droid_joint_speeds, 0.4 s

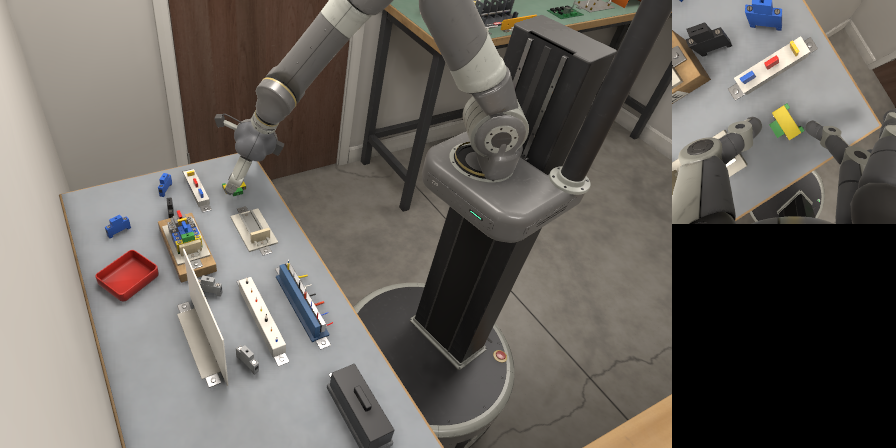R joints 37 29 -7 119 12 11 76, 473 -399 949, 27 -28 -92, -71 -70 0, 60, tips 0 -43 176, 30 125 157, 0 41 178, -30 123 159. Torso joints 809. Camera 983 539 1831, -49 -53 -70, -79 61 9

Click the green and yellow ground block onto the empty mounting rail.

[-0.88, 0.11, -0.78, 0.03, -0.20, -0.04, 1.28, 0.59, 0.000, 0.000, 0.000, 0.000, 0.000, 0.000, 0.000, 0.000, 0.000, 0.000, 0.000, 0.000, 0.000]
